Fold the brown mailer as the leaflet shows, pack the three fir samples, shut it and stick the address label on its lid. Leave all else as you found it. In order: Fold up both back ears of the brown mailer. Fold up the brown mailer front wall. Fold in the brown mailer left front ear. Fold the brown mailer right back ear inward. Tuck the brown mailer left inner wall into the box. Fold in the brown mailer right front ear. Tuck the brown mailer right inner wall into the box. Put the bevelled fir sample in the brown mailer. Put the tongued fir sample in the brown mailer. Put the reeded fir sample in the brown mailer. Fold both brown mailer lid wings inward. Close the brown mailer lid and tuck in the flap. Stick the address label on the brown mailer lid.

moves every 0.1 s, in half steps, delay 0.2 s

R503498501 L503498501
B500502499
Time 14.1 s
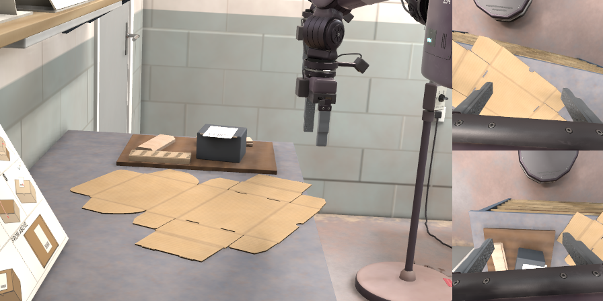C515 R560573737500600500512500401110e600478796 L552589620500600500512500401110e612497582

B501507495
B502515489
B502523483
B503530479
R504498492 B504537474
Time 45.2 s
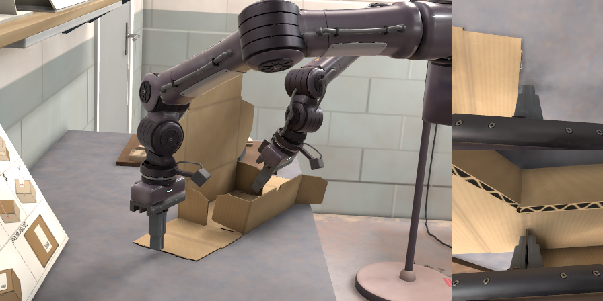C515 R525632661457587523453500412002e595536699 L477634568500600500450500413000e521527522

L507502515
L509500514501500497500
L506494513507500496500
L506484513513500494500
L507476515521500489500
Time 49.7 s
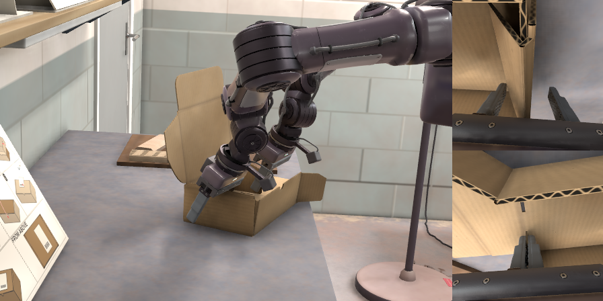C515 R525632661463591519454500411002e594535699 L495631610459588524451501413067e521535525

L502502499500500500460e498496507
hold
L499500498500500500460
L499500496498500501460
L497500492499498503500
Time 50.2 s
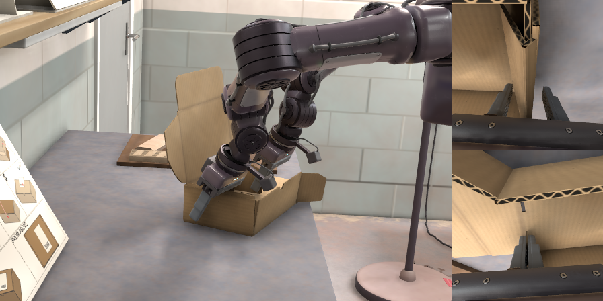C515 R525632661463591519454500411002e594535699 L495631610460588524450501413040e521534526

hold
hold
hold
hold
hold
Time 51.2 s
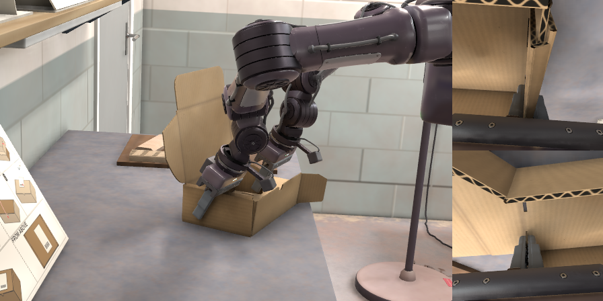C515 R525632660463591519454500411002e595535699 L494631609457588521454499411008e521535527

L504536499499500498507
L504542499499500498500
L504540499
L502538499
L502536499503500501507
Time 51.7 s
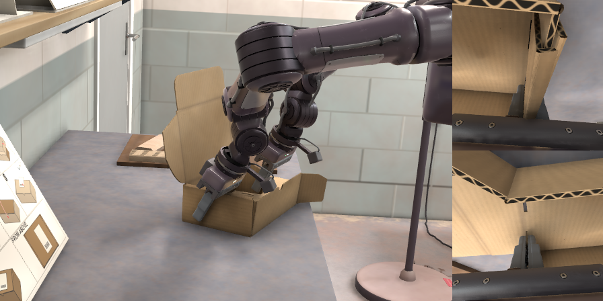C515 R525632660463591519454500411002e594535699 L494632609458588520456500410009e521536528

hold
L502534499503500501510
L500534500503502501507
L500532500
hold
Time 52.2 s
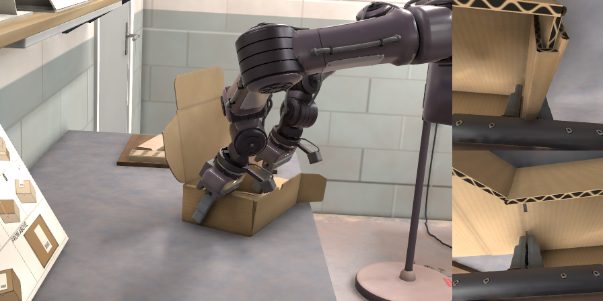C515 R525632660463591519454500411002e594535699 L495633609460590520456501410019e521536528

hold
hold
hold
hold
hold
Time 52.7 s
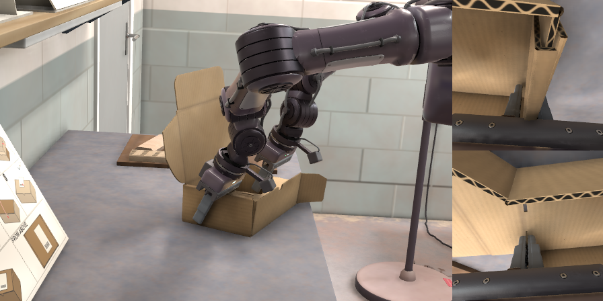C515 R525632661463591519454500411002e594535699 L495633609461590521455501410016e521536528

hold
hold
hold
hold
hold
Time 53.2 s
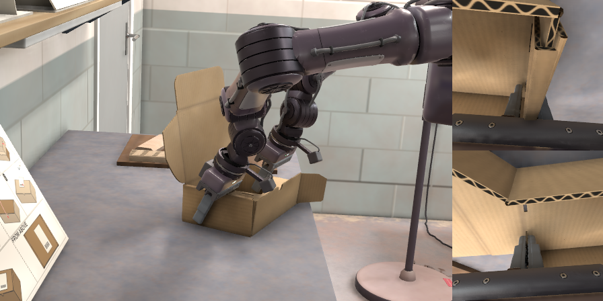C515 R525632661463591519454500411002e594535699 L495633609461590521455501411016e521536528

R501504504499502498504 L497534499
R501504504499502498524 L497536499
hold
L497536499
hold
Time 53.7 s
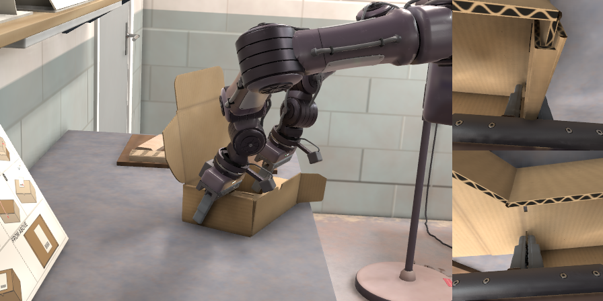C515 R526632661463591519454500411008e594535699 L495633609461590521455501411016e521536528

hold
hold
R501498497
R512480492502494506500
R525458487504488507500 L497534499503498508494
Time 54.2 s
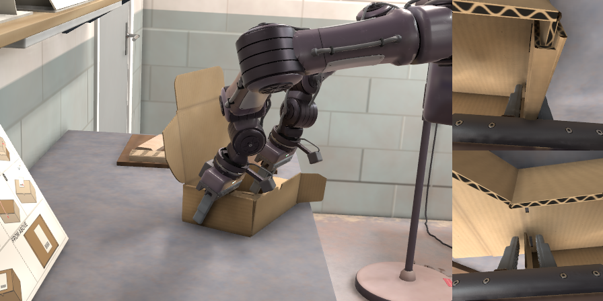C515 R526632661464591519453500411026e594535699 L495633609461590521455501411016e521536528

R529440486503480497500 L497530499
R527430487499474485494e511450515 L498524501
R530432483497470480500 L498520501
R538440481499470477500 L498518501503500508497
R552460472498470475500 L498516501
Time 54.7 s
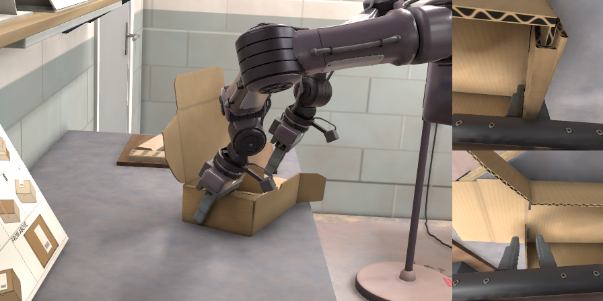C515 R533618657464592514469502405026e598528703 L495633609461590520456501410011e521536528

R567480467498470475494
R572492463497470478500
R572500463497470478495e497478497 L499516503504500507497
R566518465497470478500e485474488
R555534469499470477497e480496484 Le501504502
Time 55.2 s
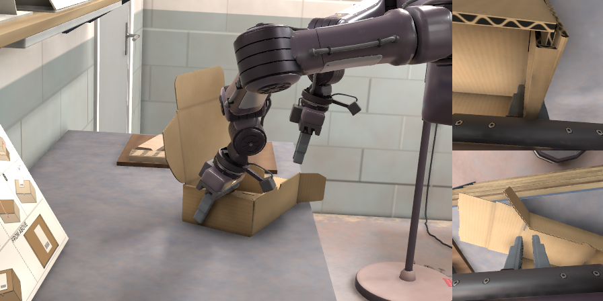C515 R549610649482598504498503400009e600522705 L495633609461590519456500410009e521536528

R543546477497474478500e477520482
R532550483498478482497e478526484
R518534490499486490500e486520490
Re495506497
hold
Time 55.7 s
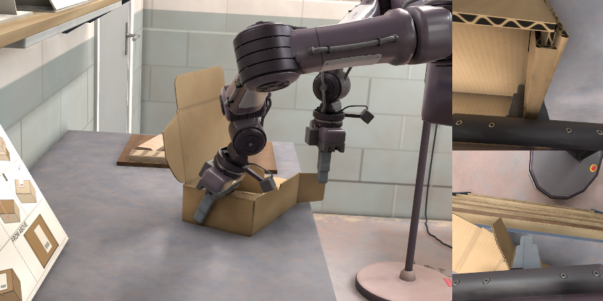C515 R562620643500600500523500403000e595522701 L495633609461590519456500410009e521536528

hold
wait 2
R498500501
R496500501
hold
hold
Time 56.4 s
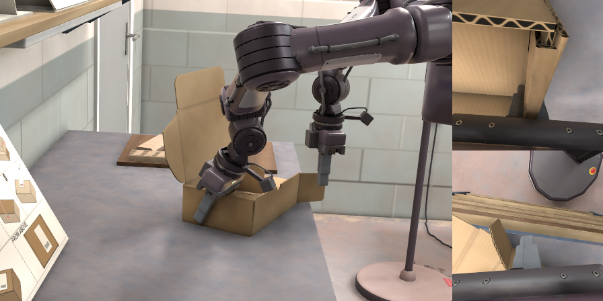C515 R561621642500600500524500403000e595523701 L495633609461590519456500410009e521535528

hold
R506522519
R510542537500502500500
R506542555500510500500
R495530565500518500500
R474520566500520500500
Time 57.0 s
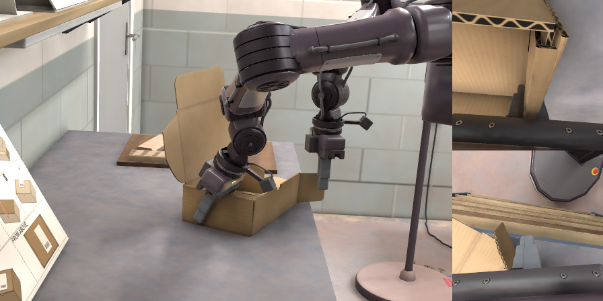C515 R562625646500600500523500403000e597525703 L495633609461590520456500410009e521535528

R456514557500520500500e506498504
R442506541500522500500
R431496521500522500500
R430486498502520499500
R432478481503520501500
